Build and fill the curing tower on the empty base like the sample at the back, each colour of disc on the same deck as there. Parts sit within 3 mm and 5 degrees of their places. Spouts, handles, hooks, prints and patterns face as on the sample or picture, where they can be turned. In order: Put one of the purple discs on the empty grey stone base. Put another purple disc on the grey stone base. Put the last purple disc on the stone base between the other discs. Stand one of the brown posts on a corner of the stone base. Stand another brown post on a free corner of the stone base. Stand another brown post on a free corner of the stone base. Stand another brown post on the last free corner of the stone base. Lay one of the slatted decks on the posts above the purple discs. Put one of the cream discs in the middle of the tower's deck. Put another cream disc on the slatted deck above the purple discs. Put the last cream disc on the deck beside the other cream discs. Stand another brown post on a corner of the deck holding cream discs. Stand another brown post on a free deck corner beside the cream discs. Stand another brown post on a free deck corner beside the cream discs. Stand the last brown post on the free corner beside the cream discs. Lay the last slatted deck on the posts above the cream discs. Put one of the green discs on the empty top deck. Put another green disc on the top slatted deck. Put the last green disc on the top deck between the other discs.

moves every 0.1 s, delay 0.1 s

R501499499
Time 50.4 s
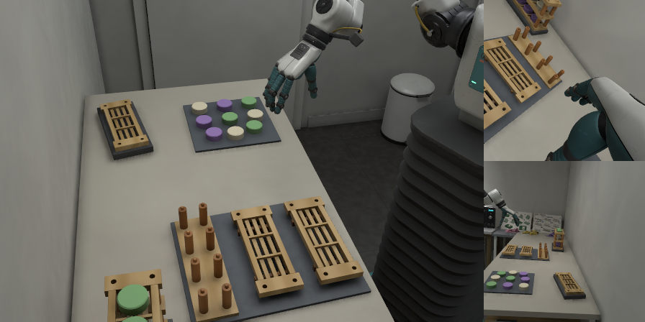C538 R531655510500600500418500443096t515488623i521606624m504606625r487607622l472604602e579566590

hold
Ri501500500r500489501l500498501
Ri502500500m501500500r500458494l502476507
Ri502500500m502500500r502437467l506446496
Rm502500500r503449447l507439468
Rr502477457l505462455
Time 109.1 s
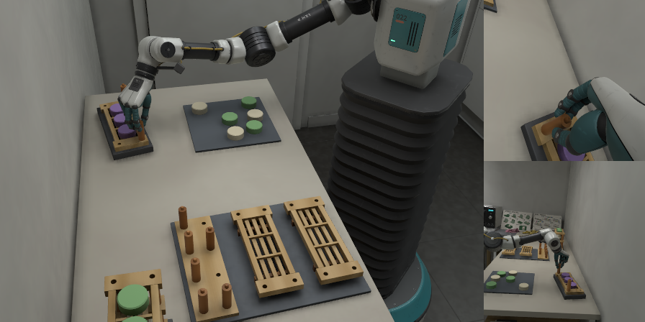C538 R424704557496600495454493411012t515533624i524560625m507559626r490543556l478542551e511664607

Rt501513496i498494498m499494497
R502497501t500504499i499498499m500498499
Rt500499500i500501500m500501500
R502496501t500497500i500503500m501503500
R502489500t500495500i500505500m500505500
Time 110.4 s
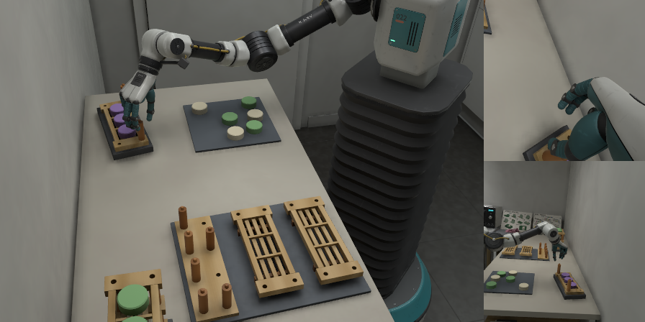C538 R431694542496600495446494416044t515517624i524576625m507576625r490541564l478540558e515667596

R523497446500508500500r500499501l501500501
R523497447500508500500r500499501
R523498447500508500500
R522497447500508500500r500500501l500499501
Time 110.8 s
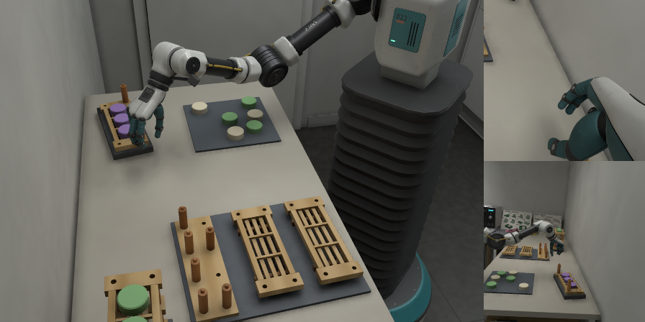C538 R439693520496600496437494422044t515517624i524576625m507576625r490540565l479540559e522669579

R521497449500508500500
R518497459500506500500
R514498471500505500500
R507497485
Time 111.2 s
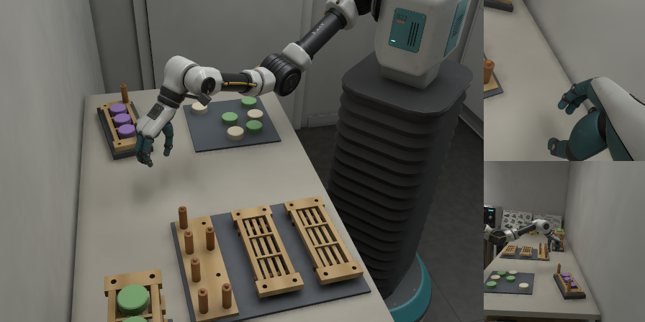C538 R446693502496600496430495428044t515517624i524576625m507577625r490540566l479539560e528666565

R504498495
hold
hold
hold
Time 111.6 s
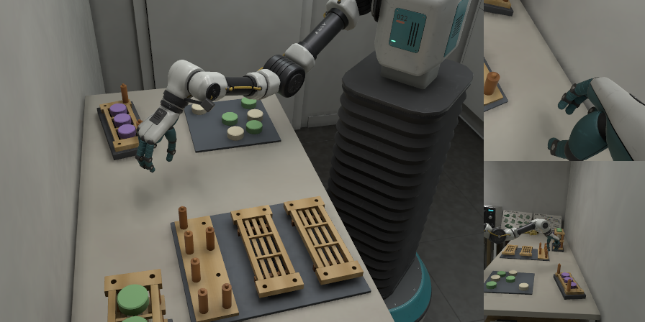C538 R447693500496600496429495430044t515517624i524576625m507577625r490540566l478539560e528666564

B503503505
B511511519
B520523537
B527531550
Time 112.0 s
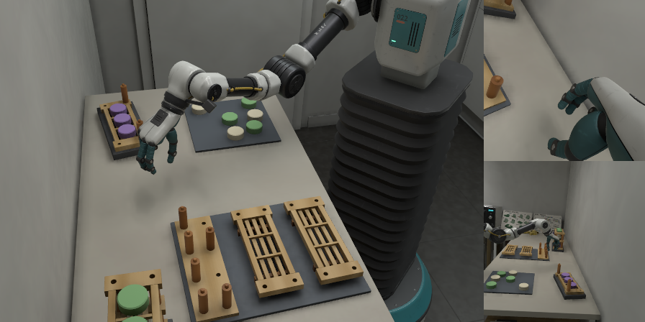C538 R450693492497600495432494427044t515517624i524576625m507576625r490540566l478539560e531666553

B529533553
B525527545
B515516527
hold
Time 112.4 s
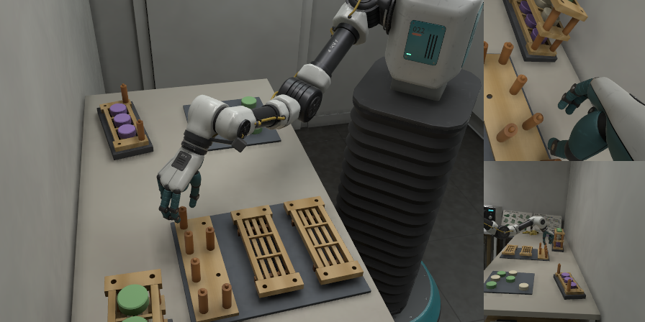C538 R470694448497600497442495418044t515517624i524576625m507577625r490540566l479539560e538666527

hold
hold
hold
hold
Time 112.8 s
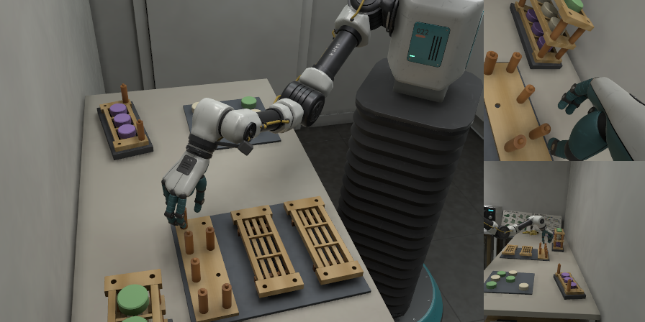C538 R469692452497600495443494418044t515517624i524576625m507577625r490540566l479539560e538666528

hold
hold
hold
hold
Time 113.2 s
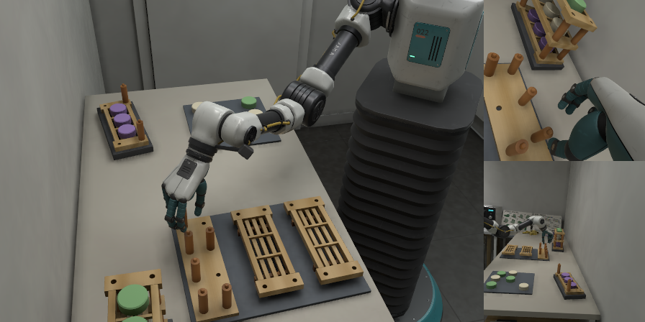C538 R470693449497600496443495418044t515517624i524576625m507577625r490540566l479539560e538666527

hold
hold
R500506500t500505500i500495500m500495500
R499514501
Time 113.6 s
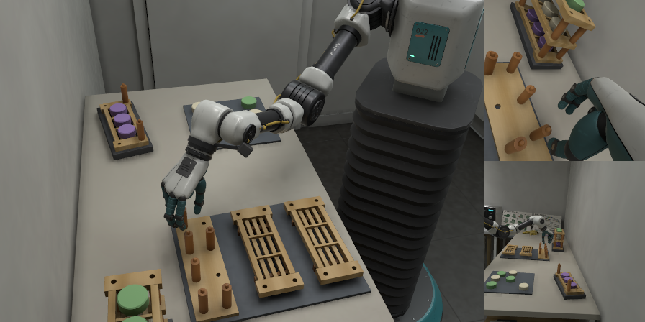C538 R469693450497600495443495418044t515517624i524576625m507576626r490540566l479539560e538666528

R498521502t500505500i500495500m500494500
R499522502t500504500i500495500m500494500
R501521502t500504500i500495500m500494500
R502519501t500504500i500495500m500494500
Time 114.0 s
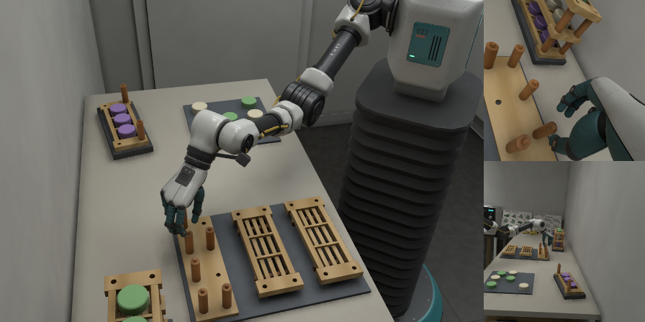C538 R468701450497600495443495418031t516523625i524569625m507569626r490540566l479539560e538668529

R502517500t499505500i500495500m500494500
R502514500t499505500i500495500m500494500
R502508501t500505500i500495500m500494500
R502502501t500505500i500495500m500494500
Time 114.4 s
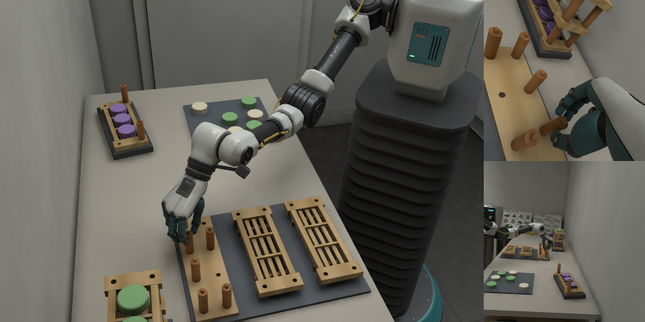C538 R468709450497600496443495418018t515529625i524563625m507561626r490540566l479539560e539669529

Rt500505500i500495500m500494500
Rt500502499i500499500m500498499
Rt501509498i499497499m499496498r500500499l500500499
Rt501515495i498495498m499494496r500500497l501500497
